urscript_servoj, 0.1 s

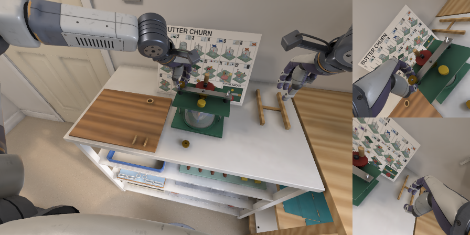R joints 132 53 -122 119 78 -67 72, 532 -222 232, 0 0 -100, 100 -8 0, 36, tips 15 22 124, 23 72 126, 6 72 125, -10 41 66, -21 39 59. L joints 115 38 -113 110 76 -54 56, 564 93 179, 0 1 -100, -93 38 0, 21, tips 16 -30 124, 24 -66 125, 6 -66 125, -10 -41 57, -22 -41 52. Torso joints 645. Base. Head 12 51. Camera 126 17 532, 62 13 -77, 21 -98 0
servoj([2.3124, 0.9253, -2.1349, 2.0757, 1.3574, -1.1618, 1.2520]) # right
rq_move(161) # right
set_thumb([0.015, 0.022, 0.124]) # right
set_index([0.023, 0.072, 0.126]) # right
set_middle([0.006, 0.072, 0.125]) # right
set_ring([-0.010, 0.041, 0.066]) # right
set_little([-0.021, 0.039, 0.059]) # right
servoj([2.0139, 0.6716, -1.9705, 1.9132, 1.3222, -0.9342, 0.9835]) # left
rq_move(198) # left
set_thumb([0.016, -0.030, 0.124]) # left
set_index([0.024, -0.066, 0.125]) # left
set_middle([0.006, -0.066, 0.125]) # left
set_ring([-0.010, -0.041, 0.057]) # left
set_little([-0.022, -0.041, 0.052]) # left
set_torso([0.645])
set_base([0.000, 0.000, 0.0000])
set_head([0.2084, 0.8824])

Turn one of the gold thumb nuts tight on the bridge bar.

servoj([2.3137, 0.9249, -2.1345, 2.0759, 1.3583, -1.1634, 1.2517]) # right
rq_move(159) # right
set_index([0.023, 0.072, 0.125]) # right
servoj([1.9453, 0.7346, -1.9092, 1.8295, 1.6021, -0.8053, 0.3613]) # left
rq_move(237) # left
set_thumb([0.015, -0.045, 0.120]) # left
set_index([0.023, -0.058, 0.123]) # left
set_middle([0.006, -0.057, 0.122]) # left
set_little([-0.021, -0.041, 0.051]) # left
set_base([0.000, 0.000, 0.0002])
